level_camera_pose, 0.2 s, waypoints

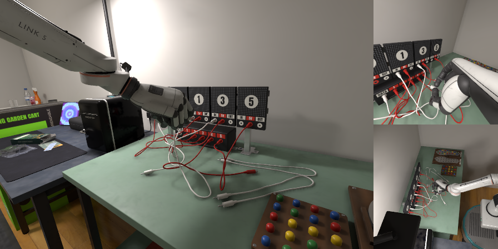R -40 174 593, 20 87 46, 98 -14 -15, 0, tips 25 53 155, 26 79 157, 9 64 89, -14 61 80, -32 60 72. Base. Camera 1097, -2 28 96, 100 6 0
R490543398520587546598486485000t500500500i500500500m500500500r500500500l500500500 B500500500

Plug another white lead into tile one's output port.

R495543403524588541592492462000t501508496i502493496r499500500l501499502
